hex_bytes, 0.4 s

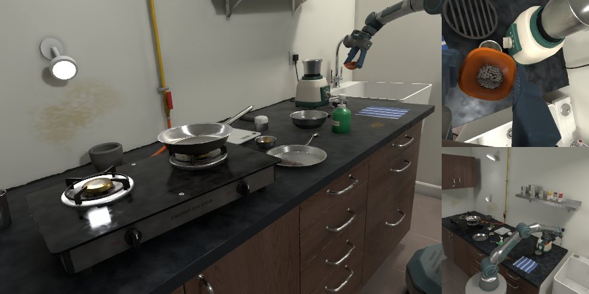R 680 210 1852, -55 84 1, -26 -18 95, 80. Base. Camera 435, -3 32 95, 100 9 0

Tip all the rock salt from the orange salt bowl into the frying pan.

BAA57480B9367A160A38E800800800
